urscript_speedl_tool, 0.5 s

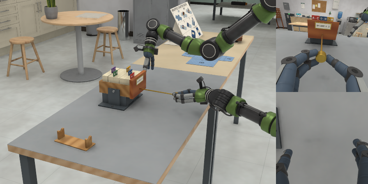R 49 619 1821, -8 100 2, 25 0 97, 126, tips 0 -79 143, 12 78 145, -12 77 145. L 176 617 1491, -90 18 41, 41 0 91, 13, tips 0 15 145, 12 -17 146, -12 -13 146. Base. Camera 691, 0 37 93, 100 0 0

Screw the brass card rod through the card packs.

speedl(in_tool([0.000, 0.000, 0.000, 0.00, 0.00, 0.00]), a=5) # right
rq_move(0) # right
set_thumb([0.000, 0.000, 0.000]) # right
set_index([0.000, 0.000, 0.000]) # right
set_middle([0.000, 0.000, 0.000]) # right
speedl(in_tool([0.008, 0.001, 0.044, 0.00, 0.00, 0.00]), a=5) # left
rq_move(255) # left
set_thumb([0.000, 0.000, 0.000]) # left
set_index([0.000, 0.000, 0.000]) # left
set_middle([0.000, 0.000, 0.000]) # left
set_base([0.000, 0.000, 0.000])
